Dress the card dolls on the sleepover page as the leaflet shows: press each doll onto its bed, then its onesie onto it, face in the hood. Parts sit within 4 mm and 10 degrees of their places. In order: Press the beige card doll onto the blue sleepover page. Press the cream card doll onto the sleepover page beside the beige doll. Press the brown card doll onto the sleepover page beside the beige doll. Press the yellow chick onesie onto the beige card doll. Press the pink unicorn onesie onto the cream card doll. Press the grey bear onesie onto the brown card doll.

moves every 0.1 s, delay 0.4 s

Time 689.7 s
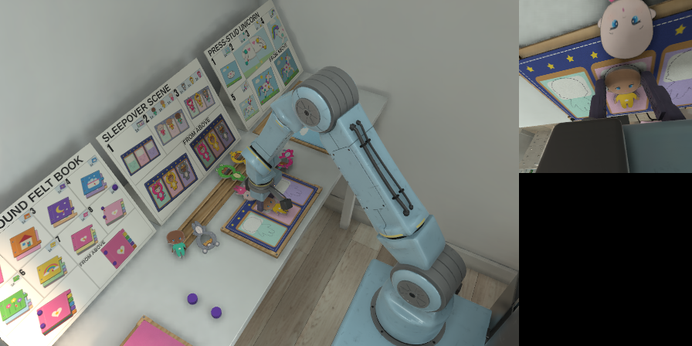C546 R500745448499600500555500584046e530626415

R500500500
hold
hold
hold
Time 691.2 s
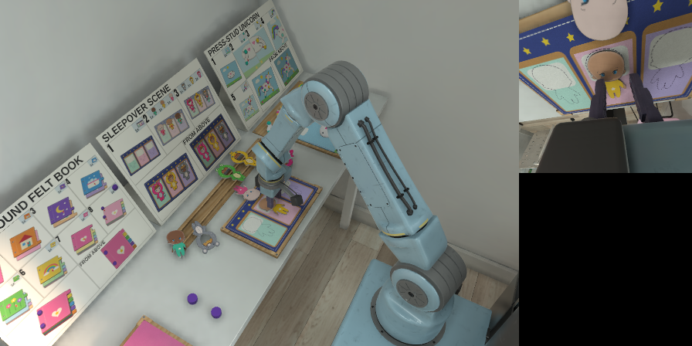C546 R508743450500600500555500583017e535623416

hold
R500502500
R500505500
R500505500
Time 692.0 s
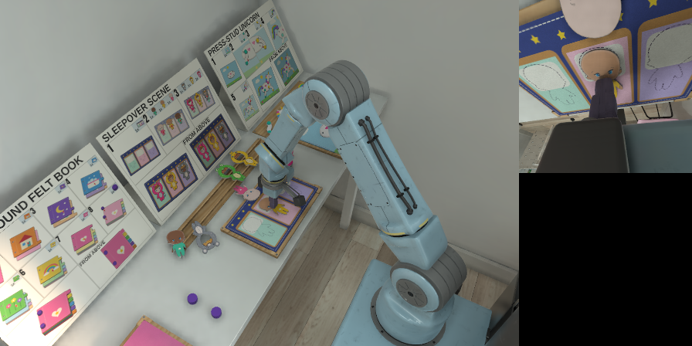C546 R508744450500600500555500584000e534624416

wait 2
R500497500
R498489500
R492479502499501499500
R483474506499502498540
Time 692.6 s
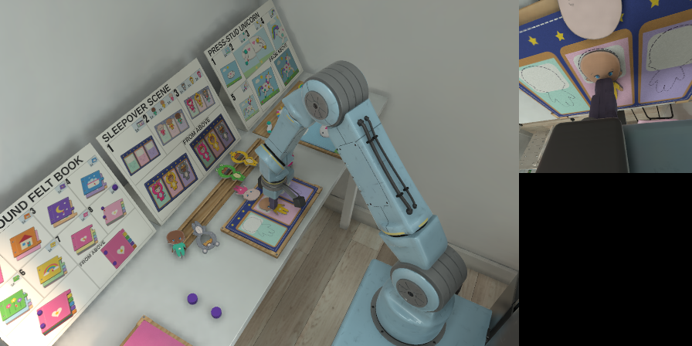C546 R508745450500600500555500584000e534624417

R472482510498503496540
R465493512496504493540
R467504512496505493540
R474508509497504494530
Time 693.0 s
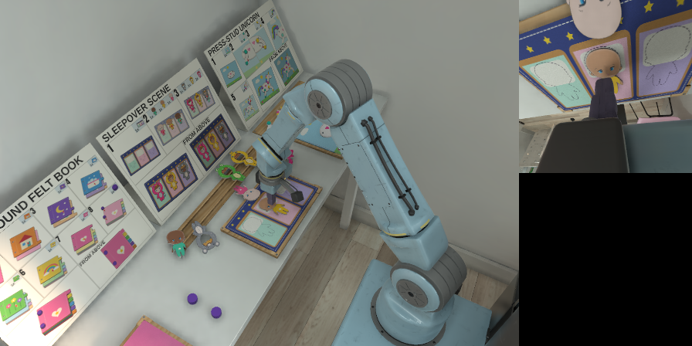C546 R505737451501600499556500583000e535622413

R483509506
R490509503
R496505501500501500500
hold
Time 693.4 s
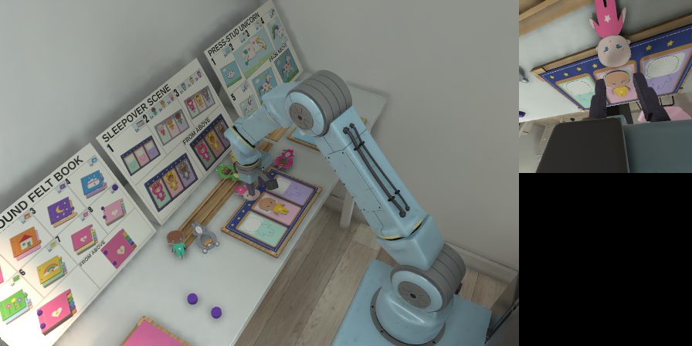C546 R492737456510599494561499579050e525630415

R500500500500500500500
hold
hold
R501507499500499501500
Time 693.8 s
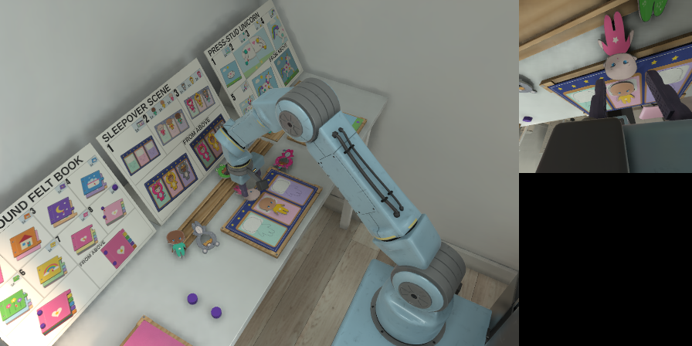C546 R489739457511599493562499579052e522633416

R502514498
R502515499
R501511499501500501500
R501506499
hold
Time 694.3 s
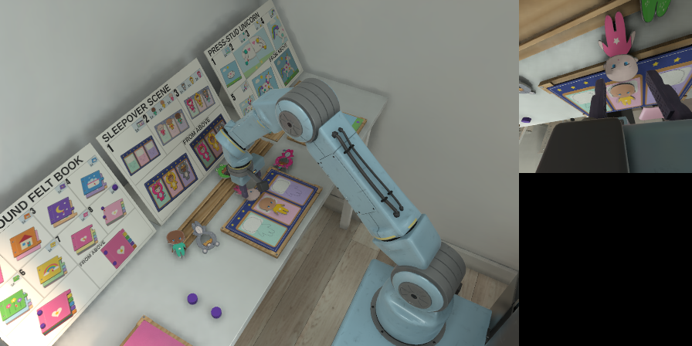C546 R489741457511599493561499579052e522633416

hold
R500500500500500500490
hold
hold
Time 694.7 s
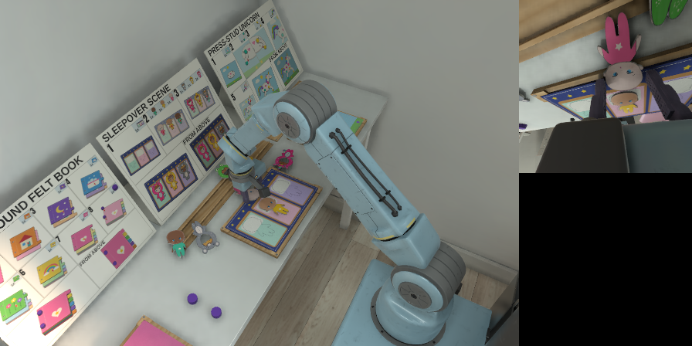C546 R490745456510599494561499579052e521635417

R500500500500500500493
hold
hold
R500490500
R501480499
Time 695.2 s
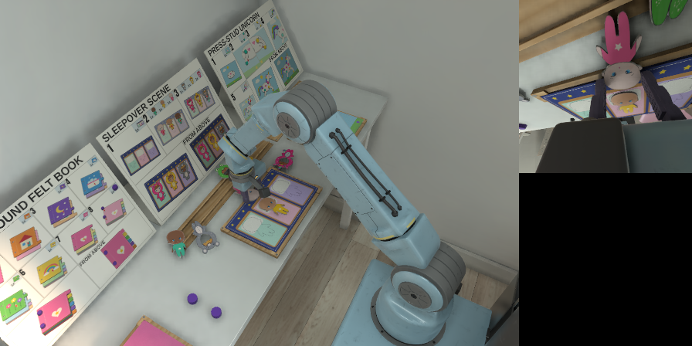C546 R490745456510599494561499579046e521635417

R502480496500505500500
R502487494501511499500
R502492494503520499500
R502495495504527500500
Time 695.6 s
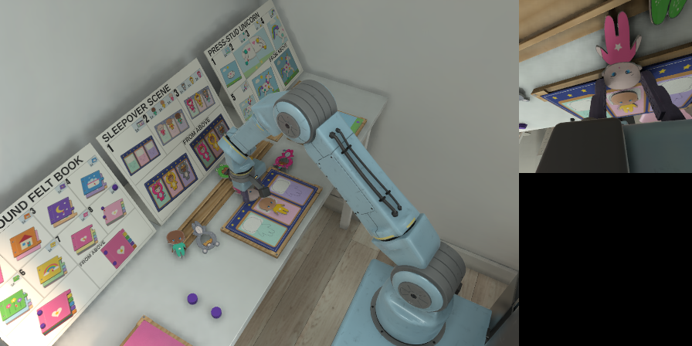C546 R490743456510599494561499579046e523633416

R502497494504532500500
R502498494504536500500
R502498493504537500500
R503499494503536501500
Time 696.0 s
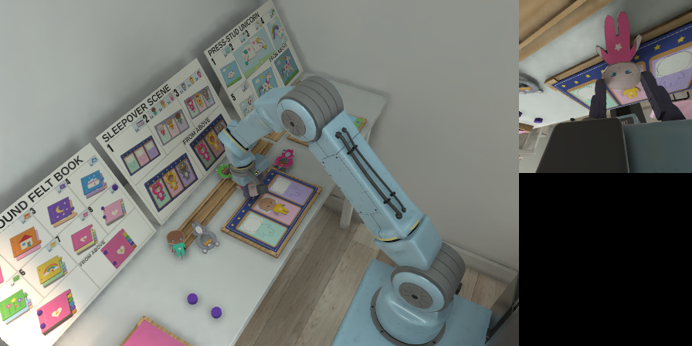C546 R491737454510599494574497568046e523630412

R503500495503536501500
R502500495503536501500
R502500494503537501500
R502500495502536501500
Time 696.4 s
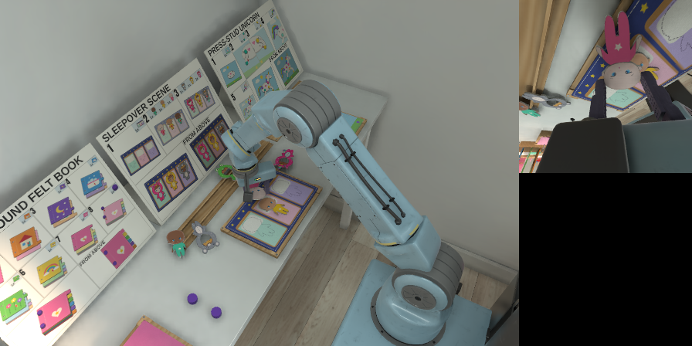C546 R491736452507600496597494522046e520628406

R502501495502536501500
R502502495502536501500
R502502495501536501500
R502502495501537502500
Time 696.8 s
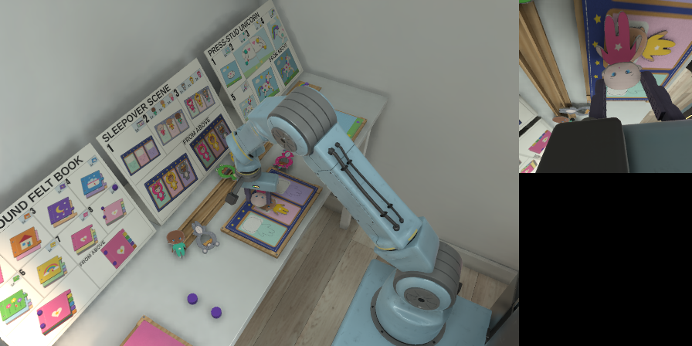C546 R492736449503600497595496468046e518627400

R502503495501536502500
R502503495501537502500
R502503495500537502500
R502504495500536502500
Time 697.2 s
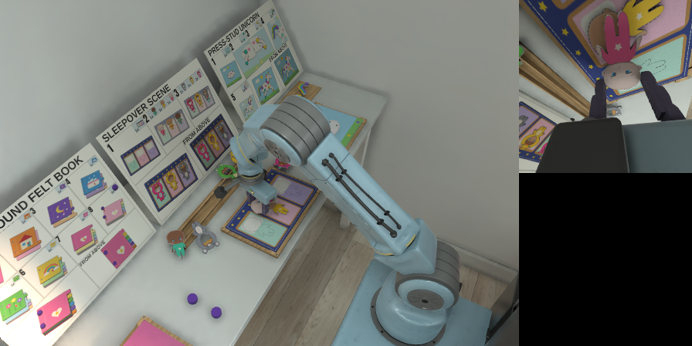C546 R493737447500600499558499419046e513628393

R502505496500535502500
R502506495500535502500
R502505496500530502500
R502506496500523502500
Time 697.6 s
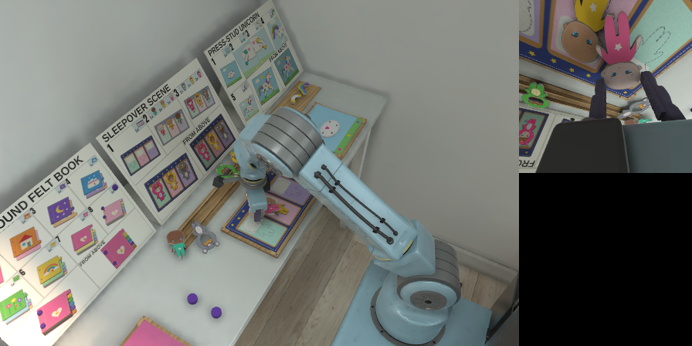C546 R494738445497600500513500401046e510630389

R501506496500514501500
R501505497500507501500
R501504498
R501502499500501500500
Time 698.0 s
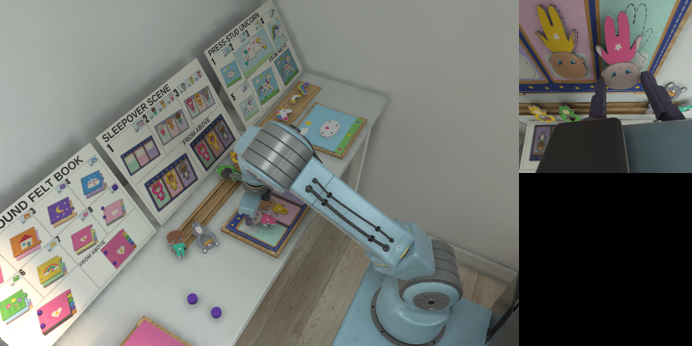C546 R494741443494600502459499409046e505633383

R500500500
hold
hold
hold
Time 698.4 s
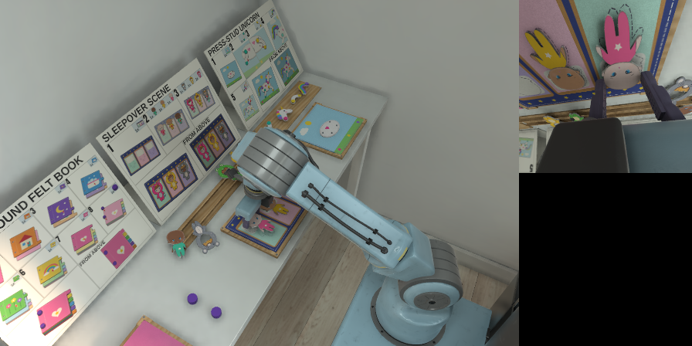C546 R495743441493600502450499413046e505634383

R499503499499500500500
R498507497499499500500
R498507498
R499505499
hold
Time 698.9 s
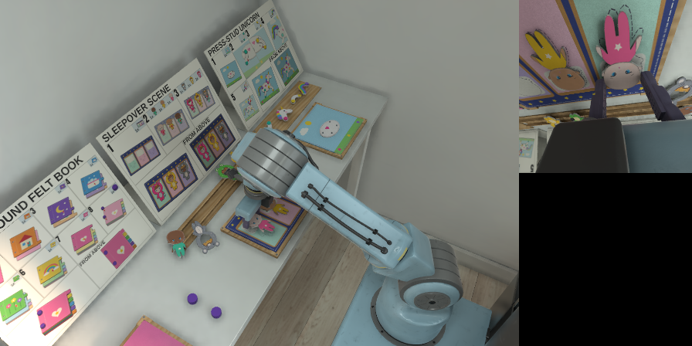C546 R495743441493600503450499414046e504634382

R500501500500500500515
R501500500500500500507
hold
R500500500
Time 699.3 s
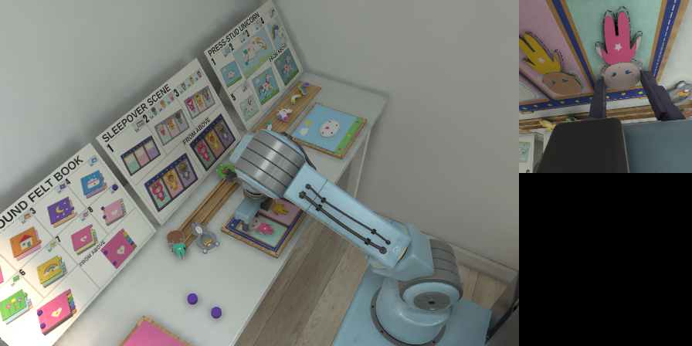C546 R494745441493600502450498413046e503636383

hold
hold
hold
R500496500
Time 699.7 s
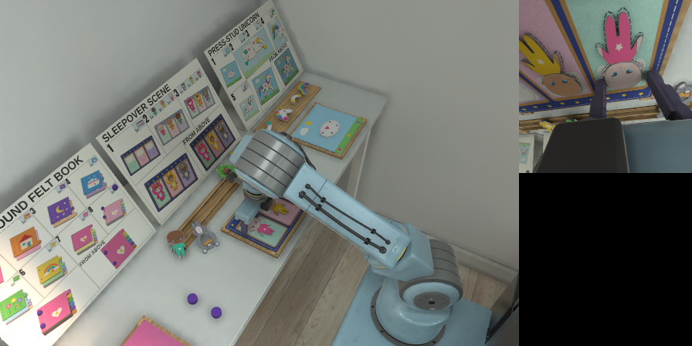C546 R494746441493600502450498413053e503636383

R501492499
R504492492499500497500
R506495483498500493460
R505499480499500494460
R505503482500500498460
R503503490500501500465
R501501497
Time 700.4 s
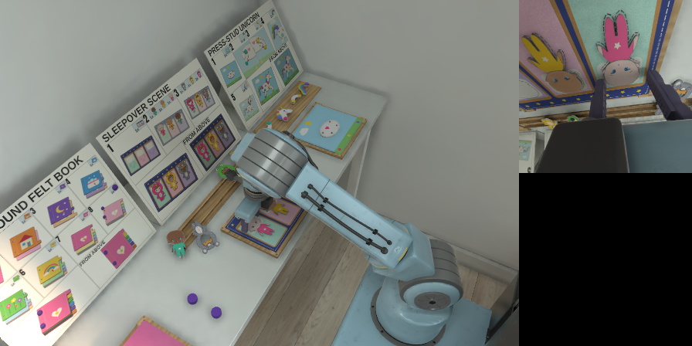C546 R495743439495600501451498413053e504634381

hold
R500500500500500500495
R500500500
hold
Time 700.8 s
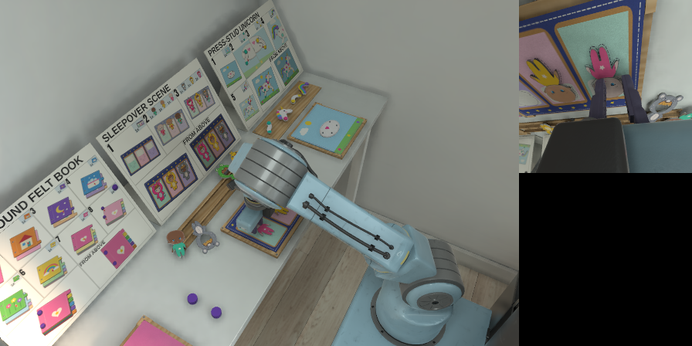C546 R497744432500600500450500413007e503634375

R500503500
R500505500
R500505500
R500504500
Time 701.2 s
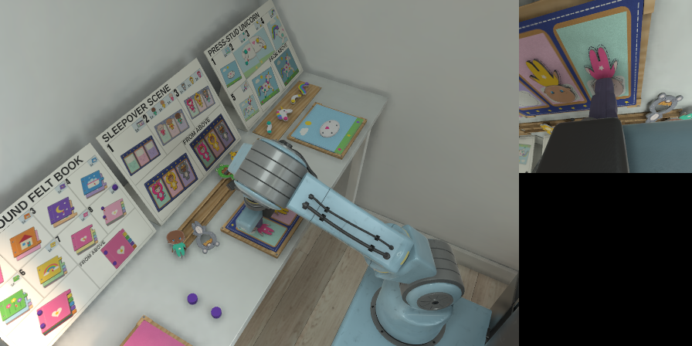C546 R497744432500600500450500413000e503634375

R500504500
R500505500
hold
hold
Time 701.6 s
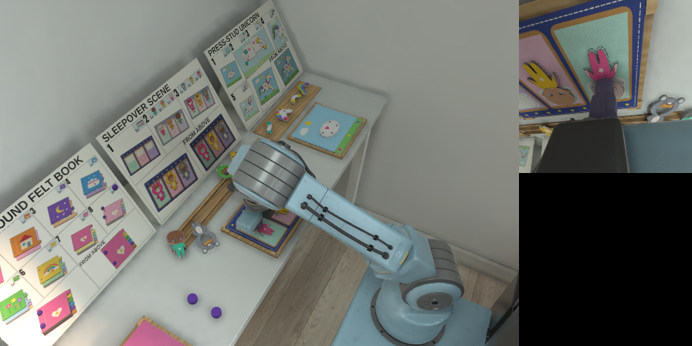C546 R497745432500600500450500413000e503635376

hold
R499494500
R497484499500499499500
R490478498500496500500
R482480497500491500540
R475487496500483500540
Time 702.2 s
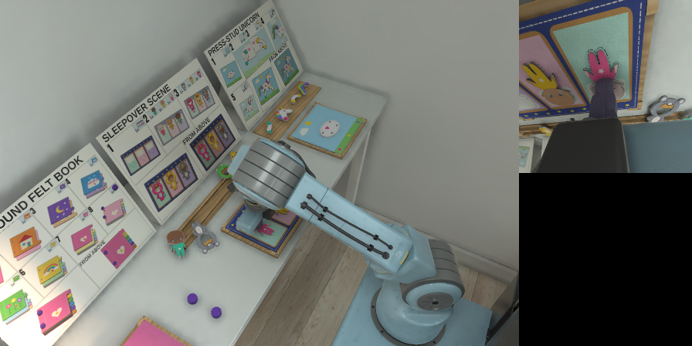C546 R497745432500600500450500413000e503635376

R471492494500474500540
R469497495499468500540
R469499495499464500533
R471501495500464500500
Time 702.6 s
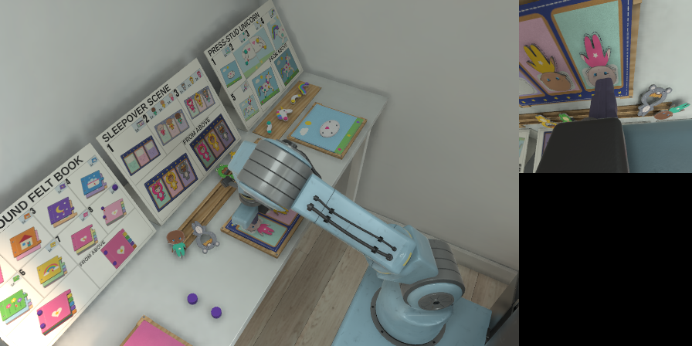C546 R491737431500600500459500409001e505631372

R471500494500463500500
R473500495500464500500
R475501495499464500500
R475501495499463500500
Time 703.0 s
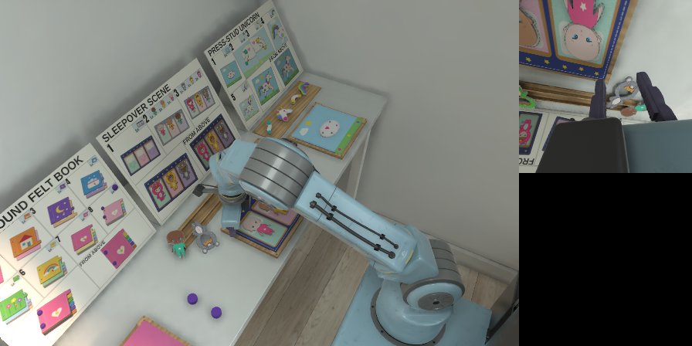C546 R480736429500600499499499400048e506631373

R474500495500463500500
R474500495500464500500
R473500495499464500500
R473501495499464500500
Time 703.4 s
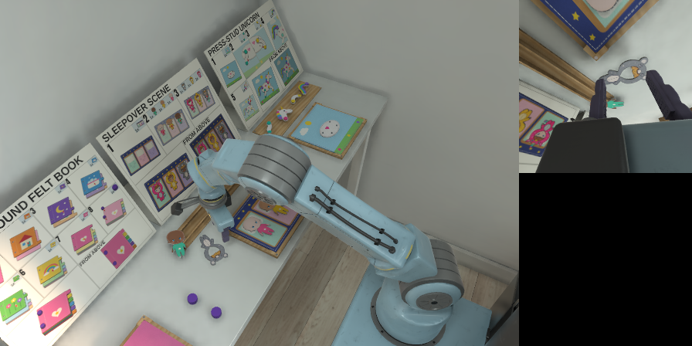C546 R468736427500600500552500415052e505632377

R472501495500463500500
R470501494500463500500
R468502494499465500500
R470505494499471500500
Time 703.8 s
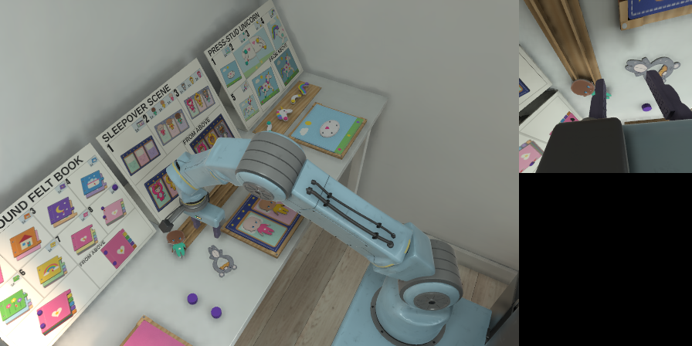C546 R457736425501600499590499456052e504635381

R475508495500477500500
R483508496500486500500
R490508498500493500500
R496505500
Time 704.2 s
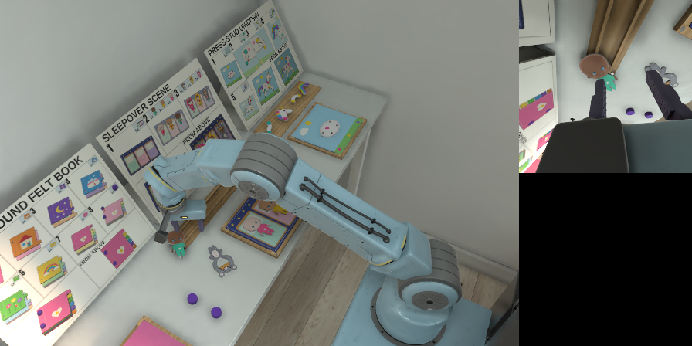C546 R442736423501600499599499514052e499643387

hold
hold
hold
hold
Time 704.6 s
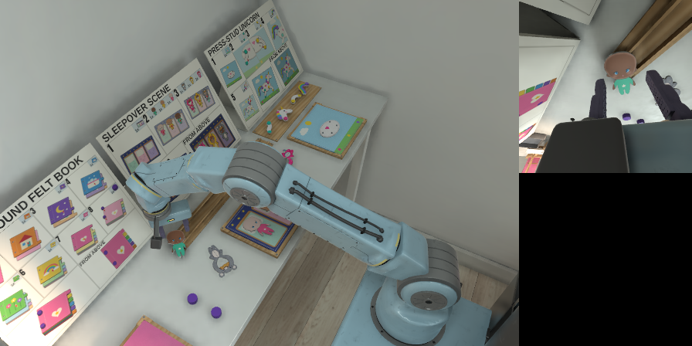C546 R436740422502600500595498533052e496648388

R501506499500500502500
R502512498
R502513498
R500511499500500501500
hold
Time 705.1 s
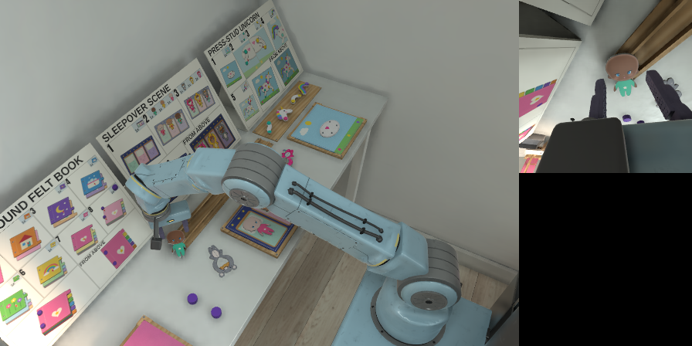C546 R435740422502600500595499532052e496648388

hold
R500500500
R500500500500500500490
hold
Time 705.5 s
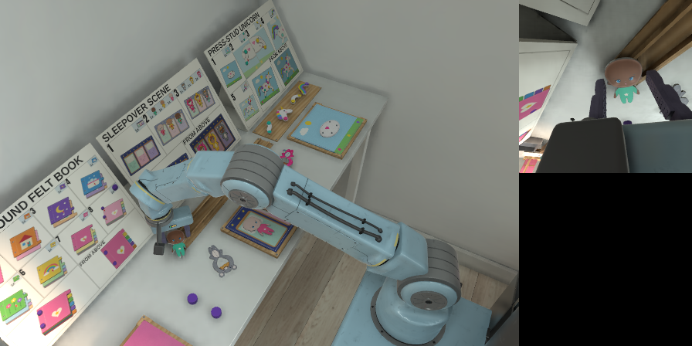C546 R436745421499600500595501532052e496649388

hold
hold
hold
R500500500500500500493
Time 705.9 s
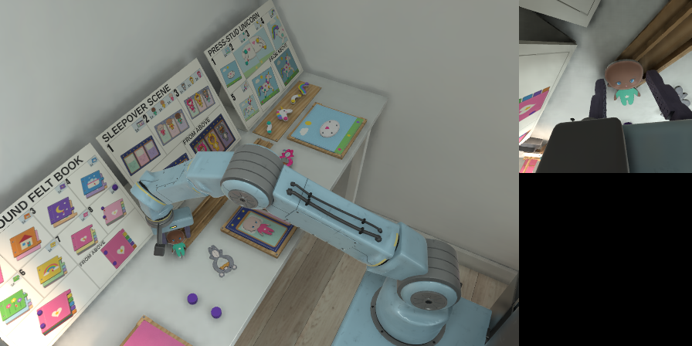C546 R436745421499600500595501532050e496649388

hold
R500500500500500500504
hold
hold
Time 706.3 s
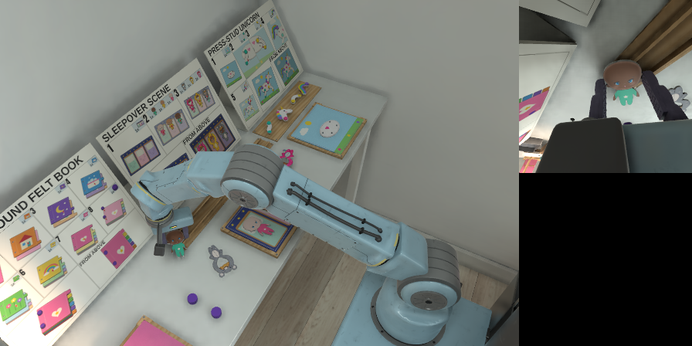C546 R436745421499600500595501532047e496649388

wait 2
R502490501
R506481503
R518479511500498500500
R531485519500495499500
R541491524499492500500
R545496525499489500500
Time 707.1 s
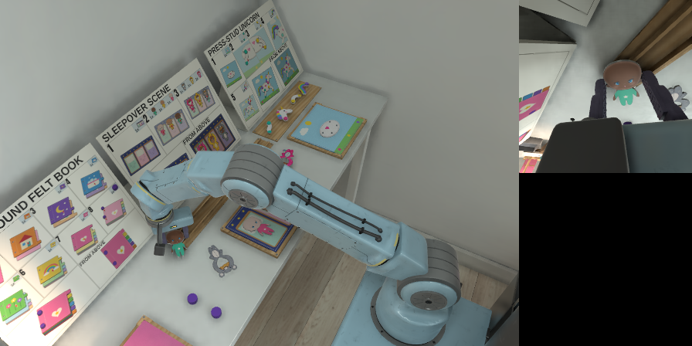C546 R436742421499600500595501532047e498646388

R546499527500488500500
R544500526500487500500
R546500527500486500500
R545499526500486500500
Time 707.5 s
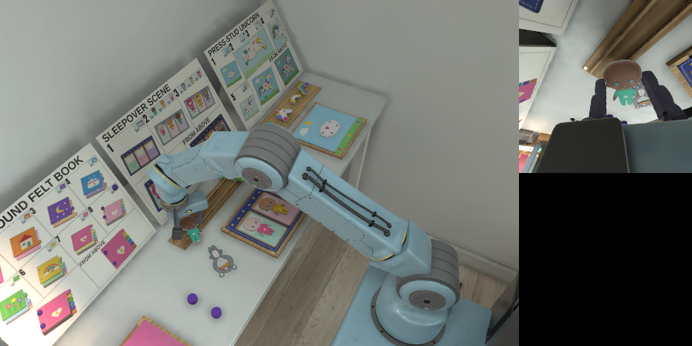C546 R451737430499600499591502541047e507636395

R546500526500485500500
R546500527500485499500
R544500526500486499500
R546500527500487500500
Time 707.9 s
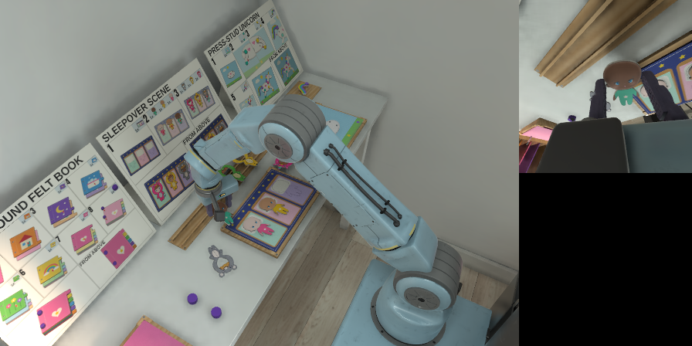C546 R471737441499600499581502558047e518629404

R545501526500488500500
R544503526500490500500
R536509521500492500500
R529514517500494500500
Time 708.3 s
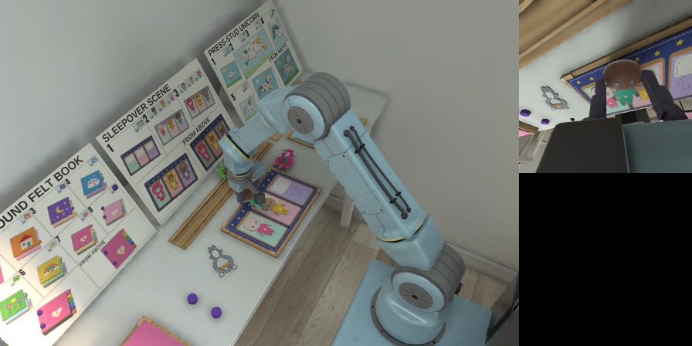C546 R491737452499600499566501575047e530625414

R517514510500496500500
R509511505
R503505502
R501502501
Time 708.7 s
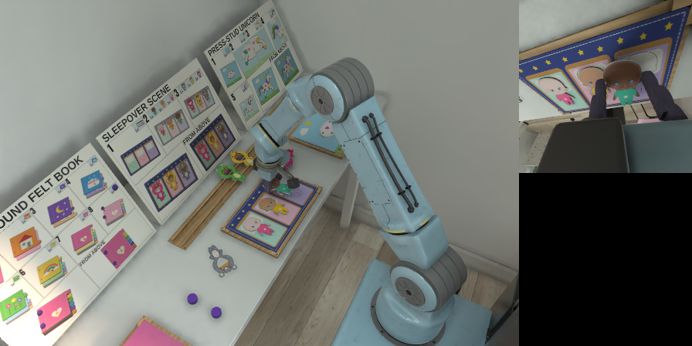C546 R508739462499600499555501583047e539625422

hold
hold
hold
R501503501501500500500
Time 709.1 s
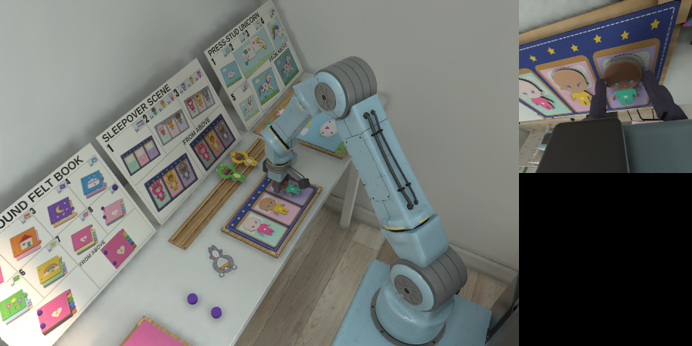C546 R512743464499600499553501585047e540627424

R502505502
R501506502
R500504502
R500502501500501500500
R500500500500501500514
